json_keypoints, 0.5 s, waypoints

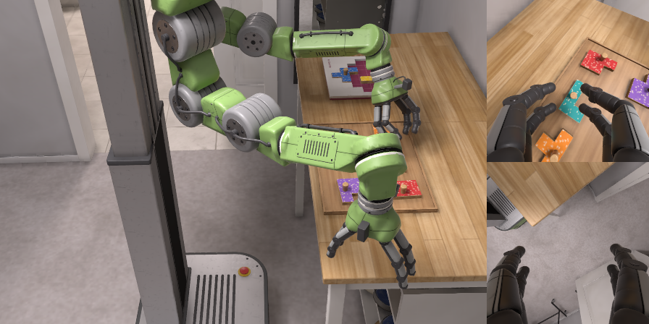R 426 -541 1068, 4 0 -100, 83 -56 3, 126, tips 18 -74 147, 18 74 147, -18 74 147, -18 -74 147. L 594 -36 994, 31 -49 -81, -85 -53 -1, 37, tips 18 26 146, 18 -27 147, -18 -26 147, -18 26 147. Base. Camera 231 -1286 1923, -4 78 -63, 100 1 -4
{"right": {"points": [421.5, -541.9, 1187.8, 365.7, -500.8, 1065.6, 487.1, -582.0, 1070.2], "thumb": [18.4, -73.8, 146.7], "index": [18.4, 73.6, 146.7], "middle": [-18.4, 73.6, 146.7], "ring": [-18.4, -73.6, 146.7]}, "left": {"points": [556.3, 23.3, 1091.9, 569.3, -50.5, 993.9, 618.0, -20.5, 994.4], "thumb": [18.4, 26.5, 146.3], "index": [18.4, -26.7, 146.6], "middle": [-18.4, -26.4, 146.7], "ring": [-18.4, 26.5, 146.7]}, "base": [0.0, 0.0, 0.000]}

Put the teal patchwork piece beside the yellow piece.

{"right": {"points": [421.4, -542.1, 1187.8, 365.6, -500.9, 1065.6, 487.0, -582.1, 1070.2]}, "left": {"points": [560.6, 1.3, 1081.8, 564.7, -73.9, 984.1, 616.3, -49.9, 984.4], "thumb": [18.4, 25.9, 146.5], "index": [18.4, -26.2, 146.7], "middle": [-18.4, -26.6, 146.9], "ring": [-18.4, 26.3, 146.8]}, "base": [0.1, 0.0, 0.000]}
